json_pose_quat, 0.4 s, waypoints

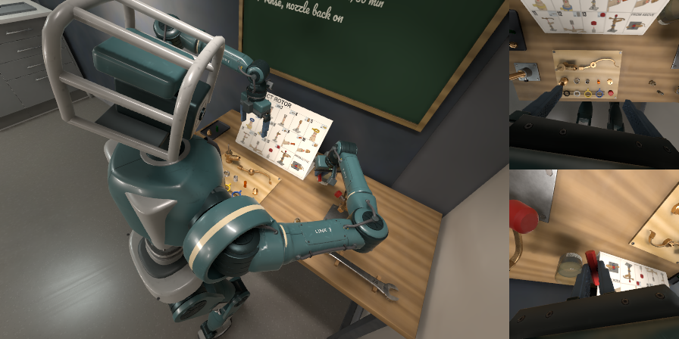R 576 -81 144, 15 33 -93, -80 59 7, 15. L 407 160 302, -1 1 -100, 4 -100 -1, 110. Base. Camera -73 -396 850, 46 50 -73, 78 -62 7
{"right": {"position": [0.576, -0.081, 0.144], "rotation": [0.144, -0.439, 0.880, 0.113], "gripper": 0.015}, "left": {"position": [0.407, 0.160, 0.302], "rotation": [0.003, -1.000, -0.021, 0.003], "gripper": 0.110}, "base": [0.000, 0.000, 0.000]}

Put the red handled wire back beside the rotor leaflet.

{"right": {"position": [0.574, -0.072, 0.089], "rotation": [0.049, -0.700, 0.712, 0.019], "gripper": 0.000}}
